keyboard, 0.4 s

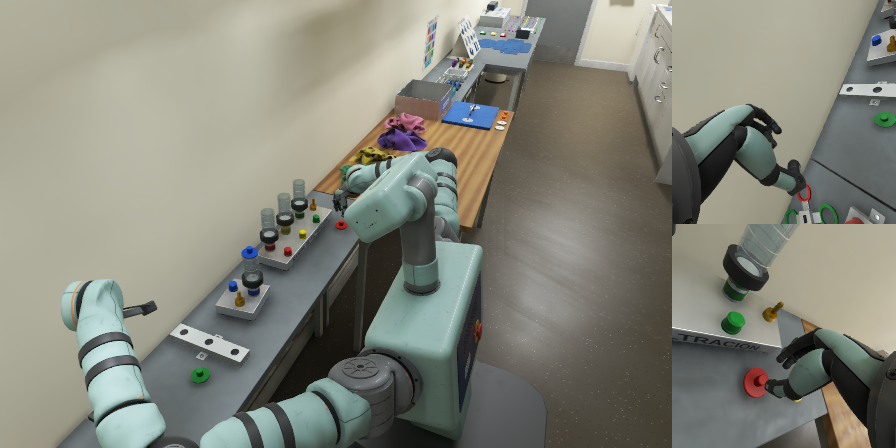R 32 895 1415, 0 100 1, -45 -1 90, 27, tips 13 20 104, 18 60 105, 4 60 105. L -415 688 613, 0 100 0, 64 0 -76, 29, tips 13 -11 91, 13 -68 92, 5 -36 62. Base. Camera 1764, 1 56 83, 100 -2 0

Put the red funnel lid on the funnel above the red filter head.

R> d2 f3 w1 L> x1
